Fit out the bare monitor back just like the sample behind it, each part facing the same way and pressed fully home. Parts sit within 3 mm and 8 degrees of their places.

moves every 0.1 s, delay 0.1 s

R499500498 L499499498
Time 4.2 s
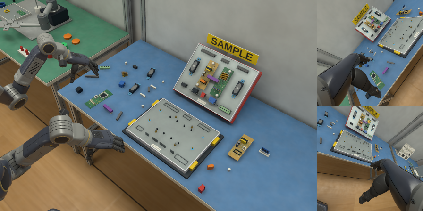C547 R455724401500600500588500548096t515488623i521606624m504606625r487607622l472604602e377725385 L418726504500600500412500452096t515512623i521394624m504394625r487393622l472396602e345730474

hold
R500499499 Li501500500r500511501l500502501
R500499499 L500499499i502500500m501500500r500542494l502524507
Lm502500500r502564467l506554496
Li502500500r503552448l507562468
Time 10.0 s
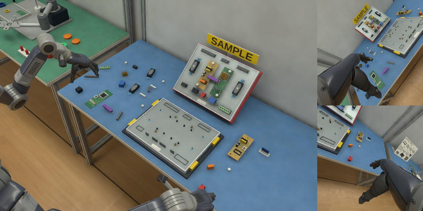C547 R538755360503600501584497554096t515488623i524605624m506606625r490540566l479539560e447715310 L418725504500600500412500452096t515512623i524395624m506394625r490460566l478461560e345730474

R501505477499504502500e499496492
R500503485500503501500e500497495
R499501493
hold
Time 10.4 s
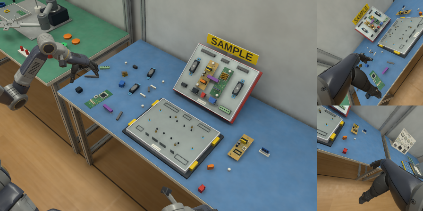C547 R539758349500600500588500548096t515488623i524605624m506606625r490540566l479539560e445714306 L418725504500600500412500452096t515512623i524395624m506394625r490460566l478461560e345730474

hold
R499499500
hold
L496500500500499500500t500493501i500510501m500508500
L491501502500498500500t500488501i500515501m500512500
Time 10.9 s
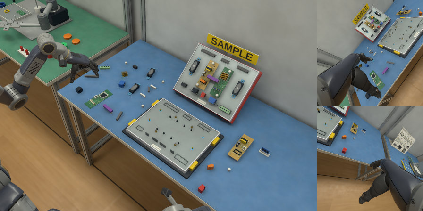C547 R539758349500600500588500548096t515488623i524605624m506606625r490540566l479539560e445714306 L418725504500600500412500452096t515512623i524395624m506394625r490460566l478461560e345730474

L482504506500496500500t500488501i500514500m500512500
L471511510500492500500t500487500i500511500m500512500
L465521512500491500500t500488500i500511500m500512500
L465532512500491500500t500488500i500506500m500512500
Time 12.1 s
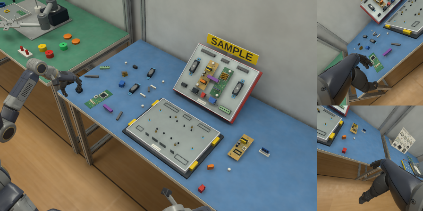C547 R539758349500600500588500548096t515488623i524605624m506606625r490540566l479539560e445714306 L396757511500600500424500435052t515487624i524420625m506420625r490460566l479461560e339743440

hold
L499500499
hold
hold
hold
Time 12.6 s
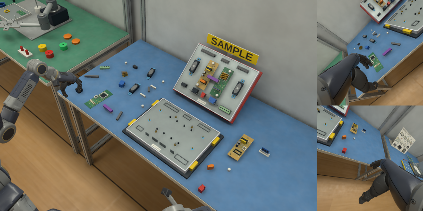C547 R539758349500600500588500548096t515488623i524605624m506606625r490540566l479539560e445714306 L396758511500600500424500435052t515487624i524420625m506420625r490460566l479461560e339743439

hold
L498499500
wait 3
B502500501
B507499504
B515498509
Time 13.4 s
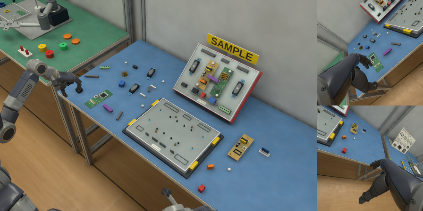C547 R540758349500600500588500548096t515488623i524605624m506606625r490540566l479539560e446714306 L396757511500600500424500435052t515487624i524420625m506420625r490460566l479461560e339743439

B523497515
B531496520
B538495524
L500500501 B544494527
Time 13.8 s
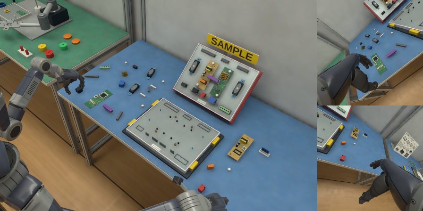C547 R551758363500600501585500552096t515488623i524605624m506606625r490540566l479539560e458713314 L399757518500600500428500431052t515487624i524420625m506420625r490460566l479461560e345743442

B549494531
B553493533
B555493535
B556493535
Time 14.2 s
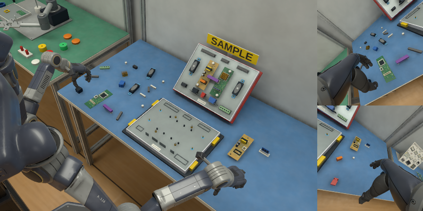C547 R573758391500600500580500560096t515488623i524605624m506606625r490540566l479539560e483713332 L406757530500600500435500424052t515487624i524420625m506420625r490460566l479461560e359743449

B557494535
L498500500 B556494535
B553494534
B549494531
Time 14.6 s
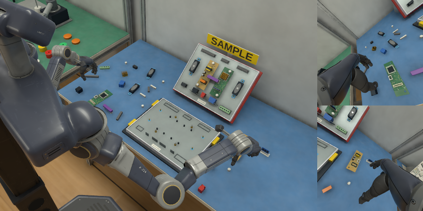C547 R593758426500600500573500569096t515488623i524605624m506606625r490540566l479539560e510713357 L412757546500600500443500418052t515487624i524420625m506420625r490460566l479461560e374743460

B544494528
B538495524
B532496520
B525496516
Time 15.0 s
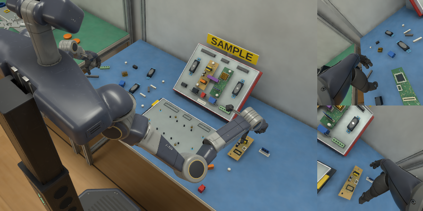C547 R605758452500600500567500575096t515488623i524605624m506606625r490540566l479539560e529714378 L415757557500600500450500413052t515487624i524420625m506420625r490460566l479461560e385743469

B517497511
B508499505
hold
hold
